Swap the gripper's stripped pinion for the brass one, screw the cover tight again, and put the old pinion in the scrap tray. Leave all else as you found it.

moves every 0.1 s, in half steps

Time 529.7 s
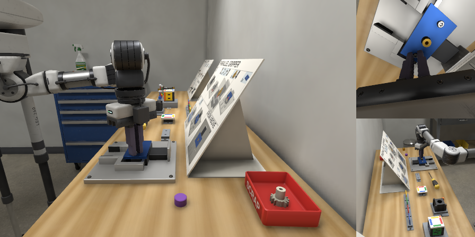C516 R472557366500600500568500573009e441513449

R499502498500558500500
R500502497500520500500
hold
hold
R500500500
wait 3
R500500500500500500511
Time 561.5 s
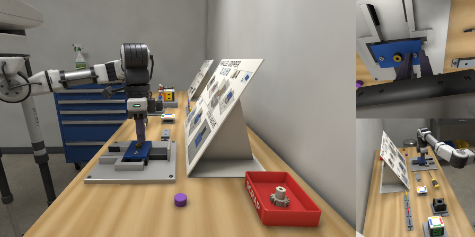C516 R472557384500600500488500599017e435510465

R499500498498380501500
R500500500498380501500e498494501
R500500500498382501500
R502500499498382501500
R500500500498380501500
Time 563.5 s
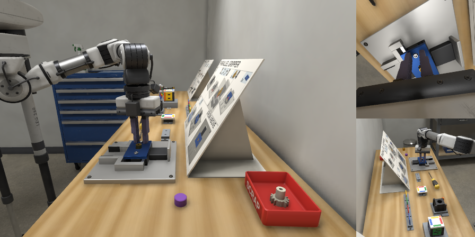C516 R472557384500600500599500487017e431490464

R502500499498466501500
hold
hold
R500500500502500499483
hold
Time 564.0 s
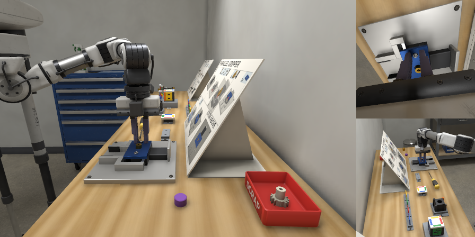C516 R472557384500600500600500502017e431489463

hold
hold
hold
hold
R500500500500504500500
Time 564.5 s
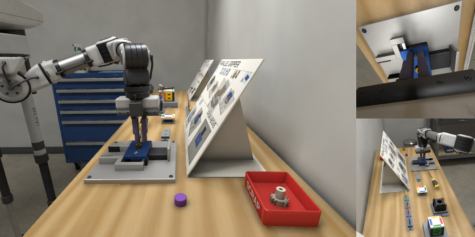C516 R472557384500600500600500502009e431489463

R501500502500540500500
R501500502500586500500
R501500502500612500500
R501500502499618498500
R501500502499618498500
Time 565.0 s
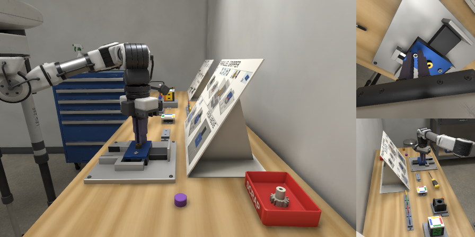C516 R472557384499600500568500427010e432494464

R503500500500620497500e507530505
R503500500500620497500
R503500500500620497500
R503500500499618498500
R503500500499618498500
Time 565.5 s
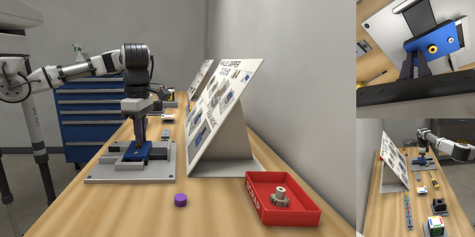C516 R472557384499600500477500403010e433501465

R503500500500620497500
R503500500500620497500
R503500500499620498500
R503500500499620498500
R502500499500620497500
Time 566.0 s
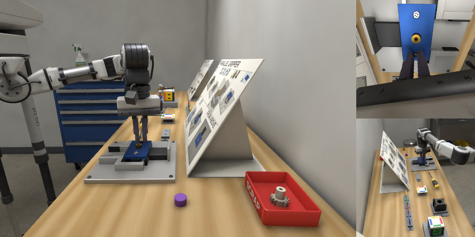C516 R472557384500600500403500475009e434505466

R502500499502620499500e504522499
R501500502502620499500
R501500502502620499500
R500500500502620499500
R502500499502620499500
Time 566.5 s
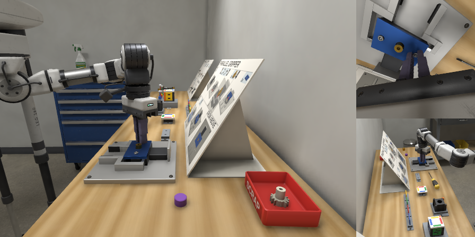C516 R472557384500600500441500581010e435510465

R500500500500622500500
R500500500500622500500
R498500501502620499500
R498500501502620499500
R498500501502620499500
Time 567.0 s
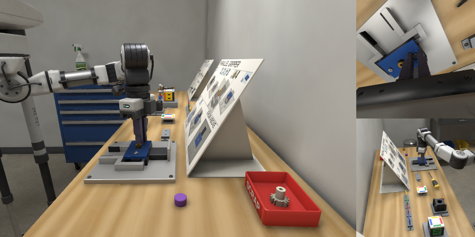C516 R472557383500600500535500594010e435512465

R501500502502618499500
R501500502500582500500
R501500502500534500500
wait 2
R501502502500500500525
hold
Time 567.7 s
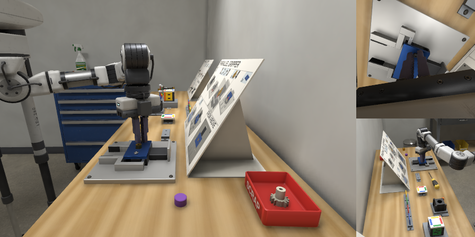C516 R472557383500600500581500559009e436513465

hold
hold
hold
hold
R500490500500484500500e502498496
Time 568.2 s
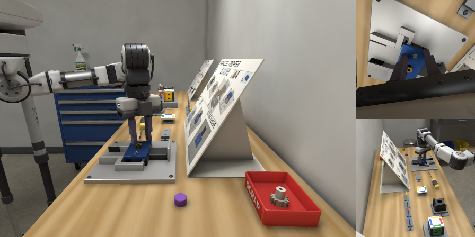C516 R472557384500600500581500559034e436513465

R500466500500448500500e497464497
R499448498501416502500e493434495
R499450496501402502500e493438492
R499464493501398504500
R501476492500398506500
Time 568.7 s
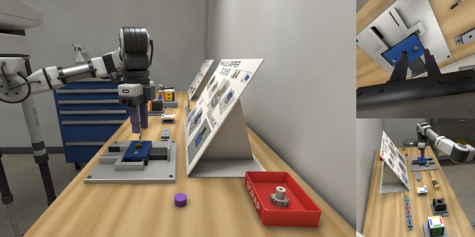C516 R472547383499600501523500597034e435502463

R499480490500398506500
R499482490498398507500
R499482490497398505500
R499482493495398507500
R499480493491398508500
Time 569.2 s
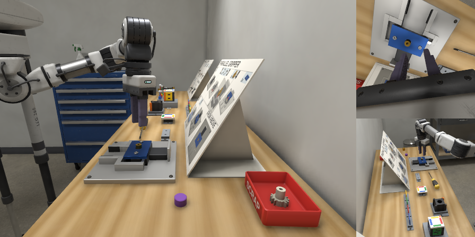C516 R472542381495600496435500576034e433496462

R501480492487398509500e490496519
R501480492479400510500
R499480490471402509500
R499480493466404503500
R501480492461406497500
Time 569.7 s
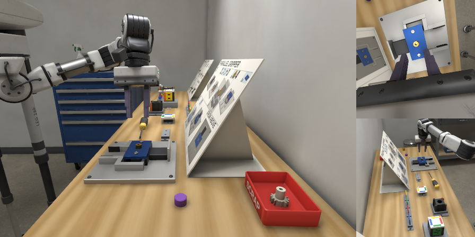C516 R472537378502596473400501495034e428495472

R501480492458410491500
R501482492460414484500
R498482491463418479500e446460541
R498484491468422475500e471482522
R498484491472426474500e510524502
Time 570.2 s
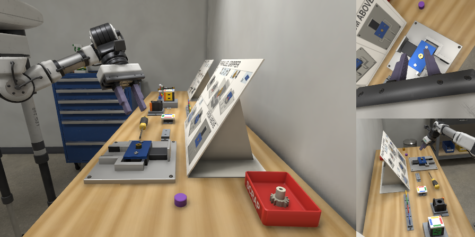C516 R472532376546579460433502426034e415489485

R499486493477434473500e530530482
R500488494484442475500e531498463
R502490496492460481500e523482465
Re511488480
R501500502499496498500
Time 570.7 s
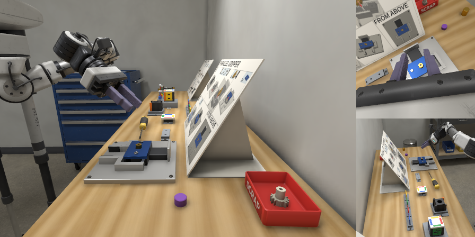C516 R472529375573564476469500405034e421490479

hold
hold
hold
hold
hold
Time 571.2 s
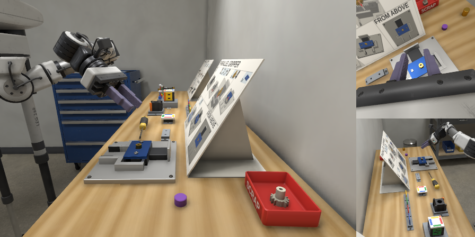C516 R472529375573564476469500405034e421490479

hold
hold
hold
hold
hold
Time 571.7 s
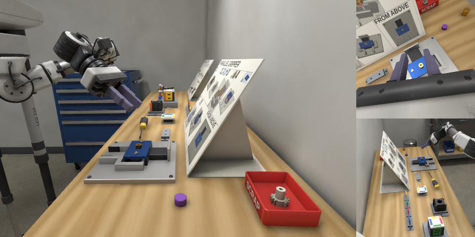C516 R472529375573564476469500405034e421490479

done
